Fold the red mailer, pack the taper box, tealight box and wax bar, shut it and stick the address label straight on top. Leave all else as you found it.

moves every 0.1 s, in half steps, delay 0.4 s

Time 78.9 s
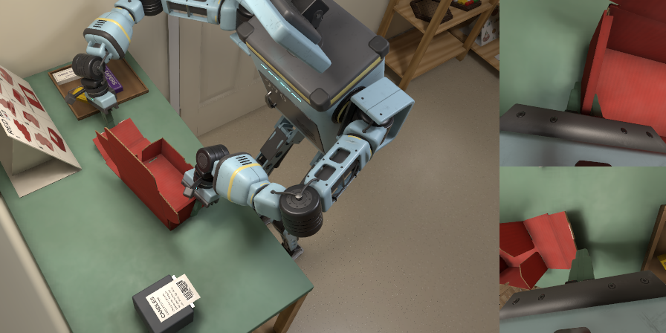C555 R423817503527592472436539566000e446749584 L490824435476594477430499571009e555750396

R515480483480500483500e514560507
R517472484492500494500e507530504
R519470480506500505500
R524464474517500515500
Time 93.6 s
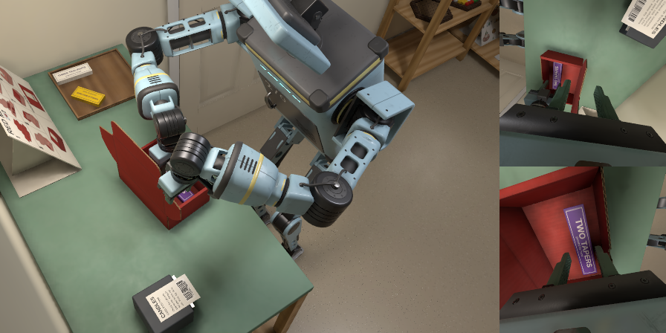C555 R473810461500600500572500569046e448758535 L482764412485598515429500430044e564728392

R403486590500554500500
R405492591502554501500
R406494592502554501500
R409500591500552500500
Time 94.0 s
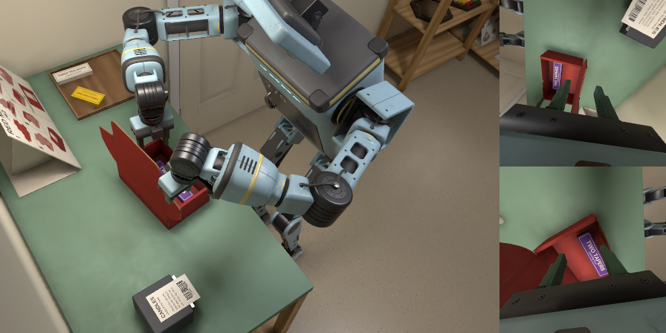C555 R457799475500600500590500544063e444752551 L482765412485598515429500430044e564729392

R411506592500548500500e514492574
R414510593500542500500e516490566
R419512593500538500500
R423520593500538500500
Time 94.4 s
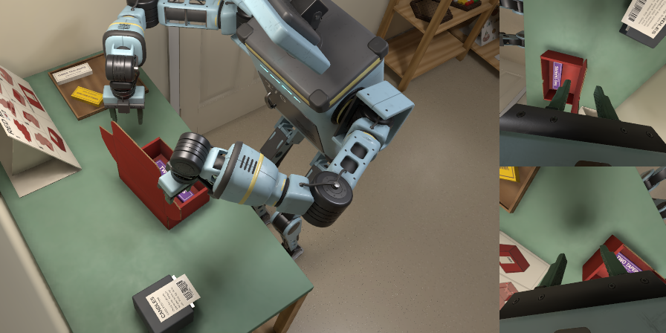C555 R434797498500600500600500498063e444751576 L482764412485598515429500430044e564728392

R425524594500540500500
R425524594502540501500
R425524594502538501500
R426524593499538502500
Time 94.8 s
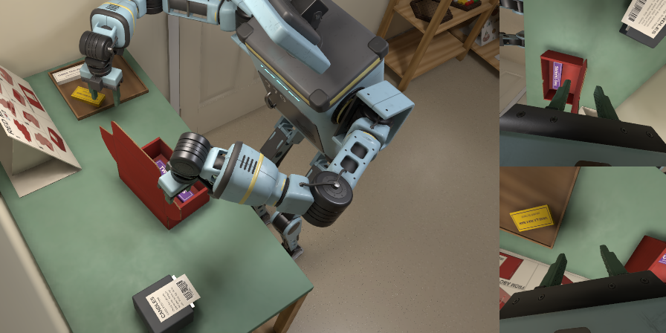C555 R417799516501600500595499470063e447750587 L482764412485598515429500430044e564728392

R425526594499538502500
R424526596500538500500
R425526594500538500500
R436522582501534503500
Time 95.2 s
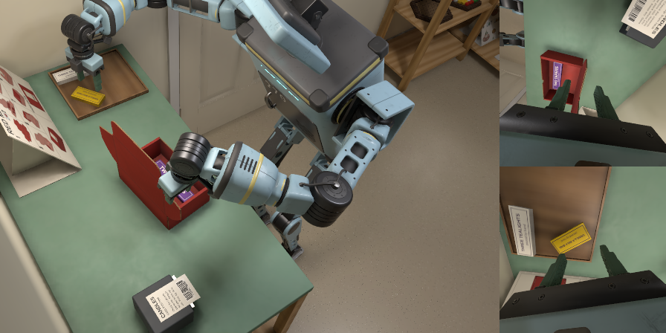C555 R400804537501600500582500443063e451751596 L482764412485598515429500430044e564728392

R463512546501520503500
hold
hold
hold
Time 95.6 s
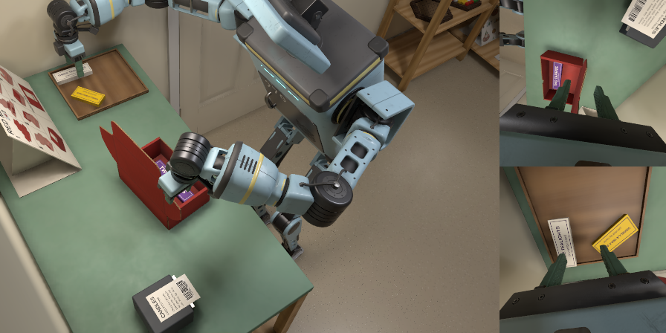C555 R384810558501600499562499421063e451752596 L482764412485598515429500430044e564728392

hold
R500518500500498500495
R501536498
R501542498e501506498
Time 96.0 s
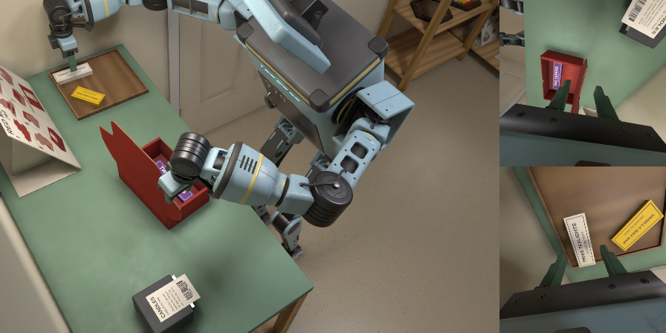C555 R379812564500600500554500416063e451753595 L482764412485598515429500430044e564728392

R502542501
R502540501500498500500
R502538501500498500477
R500524500
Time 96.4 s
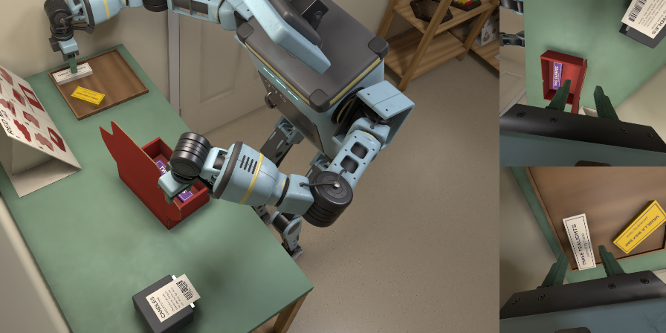C555 R380817564500600500555500417058e450754594 L482764412485598515429500430044e564728392

R501508498
hold
R501500498
R502468496500500500493
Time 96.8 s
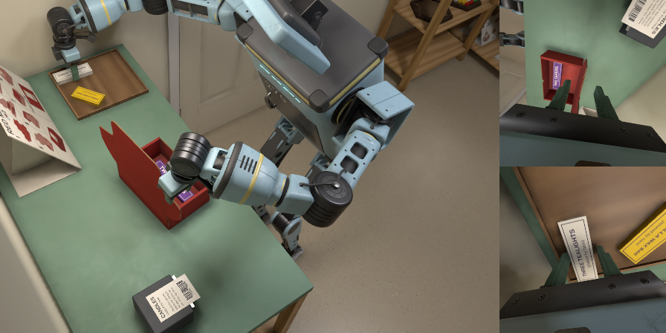C555 R380824564500600500556500417044e450756594 L482764412485598515429500430044e564728392

R506434492500498500500
R518424478500490500500
R532438460502478501500
R548456437502464501500
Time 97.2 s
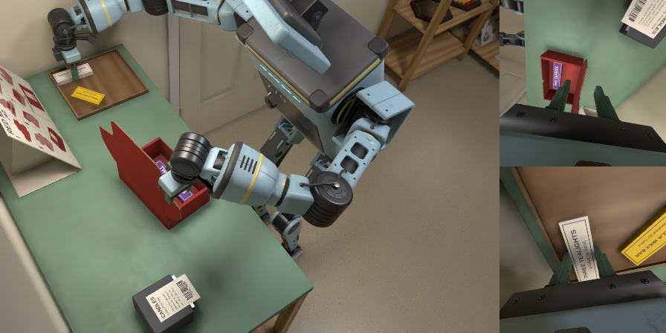C555 R380825564500600500556500417042e450756594 L482764412485598515429500430044e564729392

R561468419501452503500
R569476409499446502500
R573478405499444502500
R574480403499446502500
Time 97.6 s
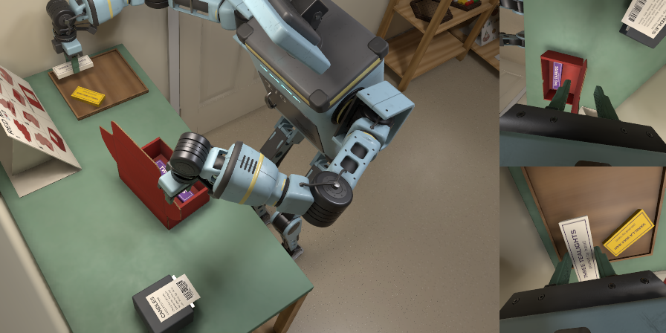C555 R385809557499600501566501425041e452751598 L482764412485598515429500430044e564728392

R575480401501446503500e486494470
R574480403501446503500e483492462
R573482405499446502500e482500455
R573486405500446500500e482504448
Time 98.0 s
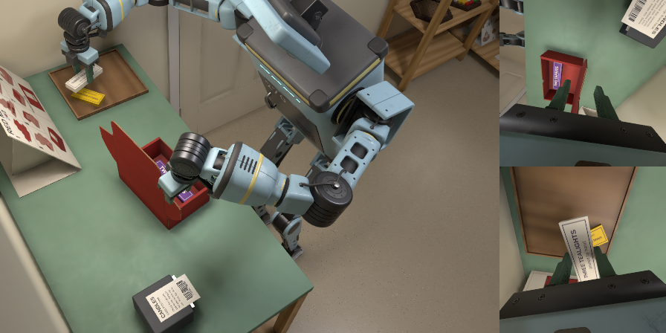C555 R398805540497600500588503452041e452751598 L482764412485598515429500430044e564729392

R574488403501446503500e480500438
R574490403501452503500e481500432
R574494403501460503500e483502424
R574498403499466502500e486502417
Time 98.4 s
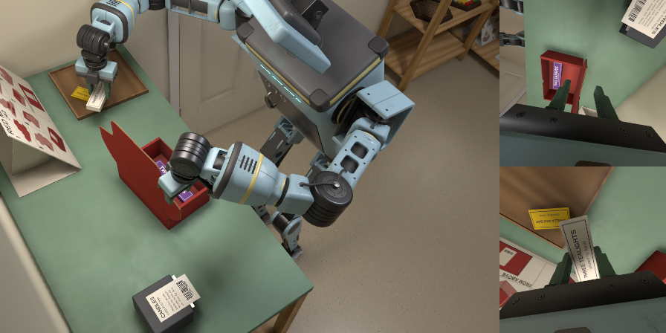C555 R415800519495600498600505492041e448750590 L482764412485598515429500430044e564728392

R574500403500470500500 L500500500
R572502402500470500500
R571506404499470502500
R574508403499472502500
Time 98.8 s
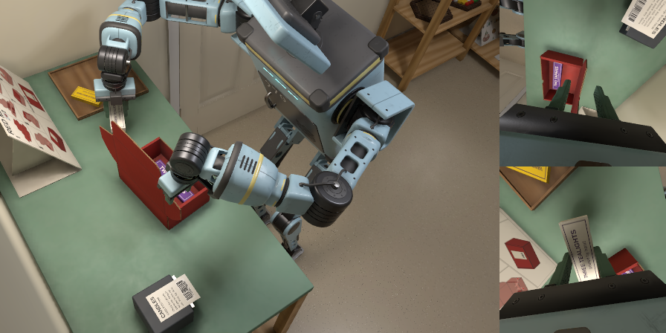C555 R433798494494600497595507531041e444751571 L482764412485598515429500430044e564728392

R574508403499472502500
R575508401499470502500
R570508410499474502500
R544504444499484502500
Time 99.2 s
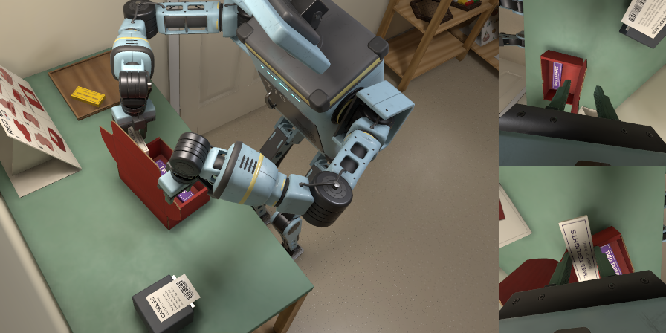C555 R450799473494600496585507552041e444752549 L482764412485598515429500430044e564728392

hold
hold
hold
hold
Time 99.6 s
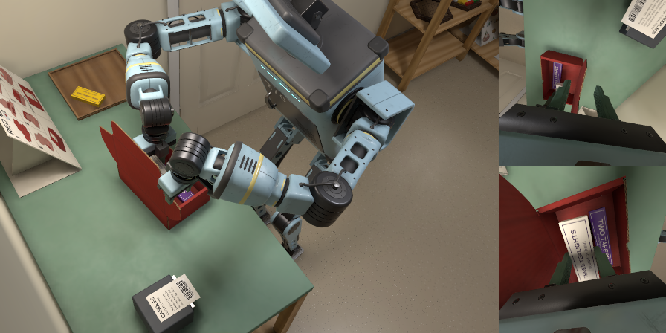C555 R464801454494600495574508567041e448753532 L482764412485598515429500430044e564728392

hold
R497542496
R496584496
R496598496
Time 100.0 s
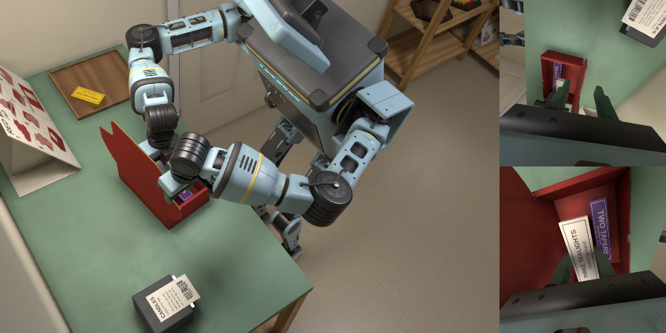C555 R465801452494600494572509569041e449753530 L482764413485598515429500430044e564728392

R494588495e507534499
R497562496
R499536497
R498524499
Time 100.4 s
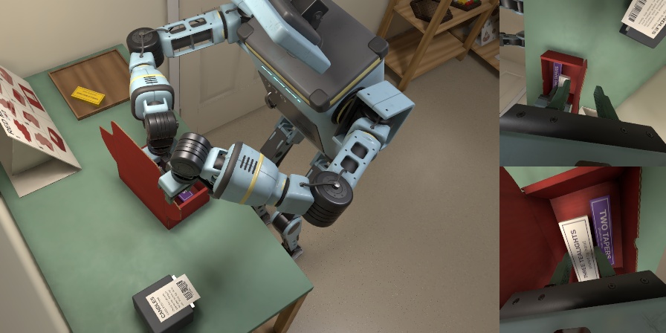C555 R465812452494600494572508569041e450760530 L482764412485598515429500430044e564728392

R498516499500500500510
R498510499500500500508
R498510499
hold
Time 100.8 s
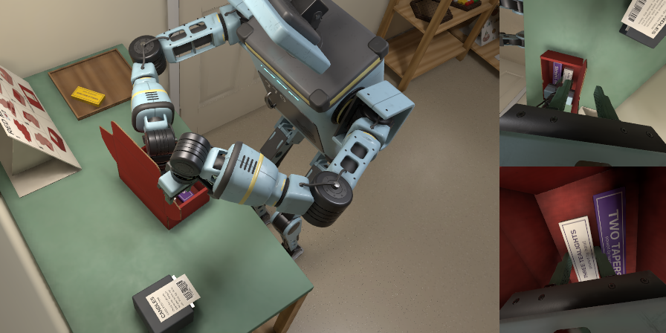C555 R465824451494600494572509569041e451763530 L482764412485598515429500430044e564728392

R500492500
R503450504
R504406509500500500519
R497396519
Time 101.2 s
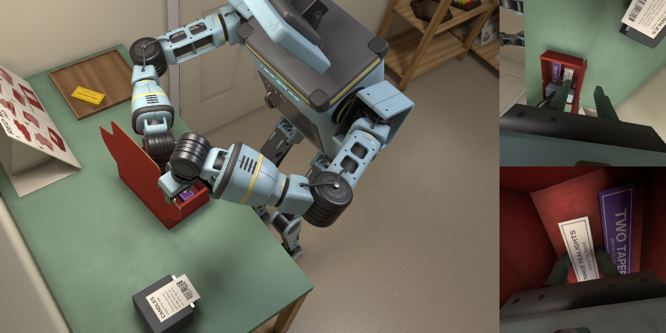C555 R464827451494600494572508569050e451765529 L482765412485598515429500430044e564728392

R485410535500498500500
R463434560503492499500
R444456579504486496500
R430474594504484496500
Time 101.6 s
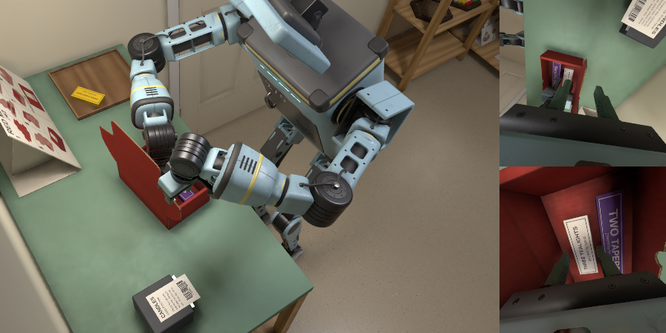C555 R465816451494600494572509569058e450760530 L482764412485598515429500430044e564728392

R423482602504484496500
R422488606504484496500
R422490606506484496500
R422496604505486498500
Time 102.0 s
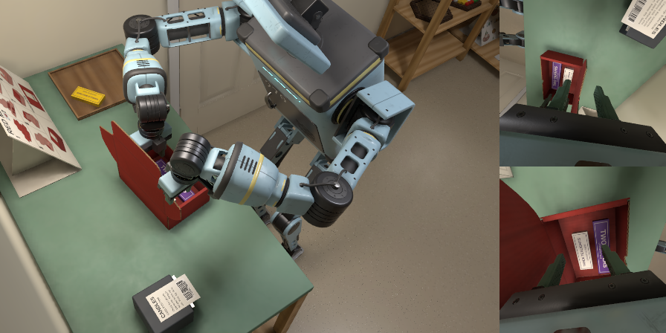C555 R457801464495600495568507573069e445752542 L482764412485598515429500430044e564728392

R422502602504486497500
R423510598504484497500e513494576
R425518594503482499500e516494571
R426524593500484500500
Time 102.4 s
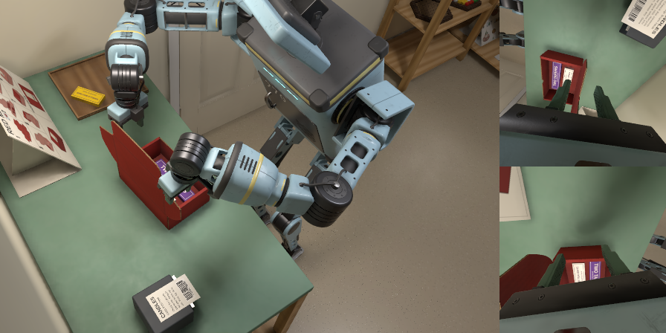C555 R440797487499600498559502581069e443751565 L482764412485598515429500430044e564728392

R429530592500484500500
R430534590499482502500
R430540590501482503500
R431540588502484501500
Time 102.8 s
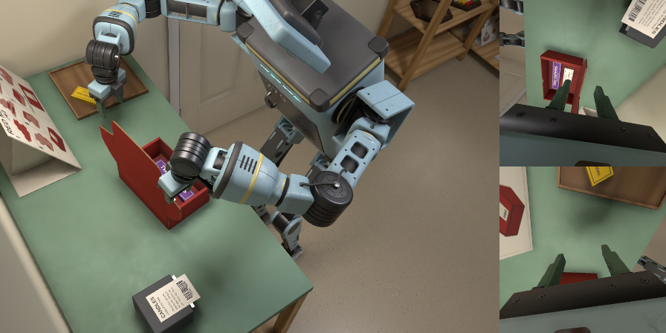C555 R423799509500600500548500588069e446750582 L482764412485598515429500430044e564728392

R434538581500484500500
R460524552
hold
hold
